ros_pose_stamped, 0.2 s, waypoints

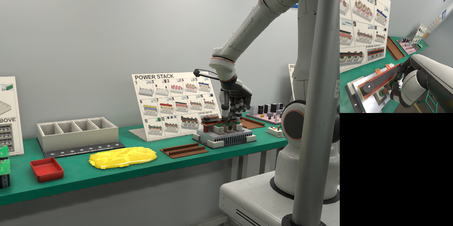R 534 -144 94, 1 -4 -100, 46 -89 4, 0, tips 25 51 154, 26 81 157, 9 61 99, -14 57 89, -30 57 80. Base. Camera -399 670 398, 85 -48 -22, -49 -87 2
pose: {position: {x: 0.5337, y: -0.1442, z: 0.0940}, orientation: {x: 0.972, y: 0.234, z: 0.001, w: 0.022}}
gripper: {position: 0.0000}
thumb: {thumb_x: 0.0247, thumb_y: 0.0512, thumb_z: 0.1540}
index: {index_x: 0.0263, index_y: 0.0813, index_z: 0.1566}
middle: {middle_x: 0.0089, middle_y: 0.0613, middle_z: 0.0990}
ring: {ring_x: -0.0138, ring_y: 0.0568, ring_z: 0.0887}
little: {little_x: -0.0299, little_y: 0.0566, little_z: 0.0796}
base: {forward: 0.0000, left: 0.0000, turn_left: 0.000}

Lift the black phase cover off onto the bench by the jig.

pose: {position: {x: 0.5340, y: -0.1441, z: 0.0938}, orientation: {x: 0.972, y: 0.234, z: 0.001, w: 0.022}}
thumb: {thumb_x: 0.0254, thumb_y: 0.0549, thumb_z: 0.1522}
index: {index_x: 0.0265, index_y: 0.0781, index_z: 0.1550}
middle: {middle_x: 0.0089, middle_y: 0.0612, middle_z: 0.0950}
ring: {ring_x: -0.0138, ring_y: 0.0573, ring_z: 0.0847}
little: {little_x: -0.0294, little_y: 0.0573, little_z: 0.0766}
